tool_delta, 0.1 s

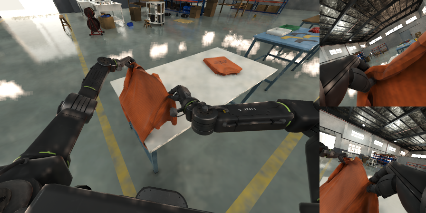R 47 322 351, -48 70 53, 16 -53 83, 0, tips 13 37 105, 19 46 107, 4 45 106, -10 38 102, -23 40 92. L -165 353 674, 55 75 36, -31 58 -75, 0, tips 11 -42 101, 17 -48 105, 2 -49 106, -10 -41 103, -23 -43 92. Base. Head 8 48. Camera 1418, 0 75 67, 100 0 0

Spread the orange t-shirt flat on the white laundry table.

R501499499500500500500t505538474i496475487m500487492r500501500l500500500 L500500499500500500500t507475483i499521490m502512494r500499500l500500500 B528466500
